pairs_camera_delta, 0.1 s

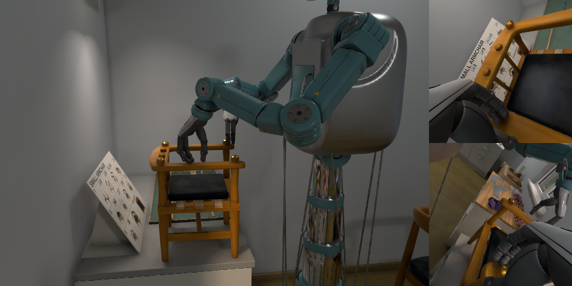R 65 -14 1345, 1 98 21, -18 21 -96, 27, tips 17 28 124, 24 68 125, 7 70 126. L -56 47 1080, 20 97 13, 87 -12 -47, 29, tips 15 -25 124, 24 -69 125, 6 -69 125. Base. Camera 1387, -1 -98 -22

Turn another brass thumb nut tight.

R: position x=-28 y=+1 z=+4 rotation rx=+0.3 ry=+0.2 rz=+0.0 grip=+1 thumb thumb_x=-1 thumb_y=-2 thumb_z=+0 index index_x=+0 index_y=+0 index_z=+0 middle middle_x=-1 middle_y=-3 middle_z=-1 | L: position x=+4 y=+15 z=+1 rotation rx=-0.9 ry=+0.5 rz=-1.8 grip=+8 thumb thumb_x=+0 thumb_y=+0 thumb_z=+0 index index_x=+3 index_y=-16 index_z=+2 middle middle_x=+0 middle_y=+0 middle_z=+0 | base forward=+0 left=+0 turn_left=+0.0
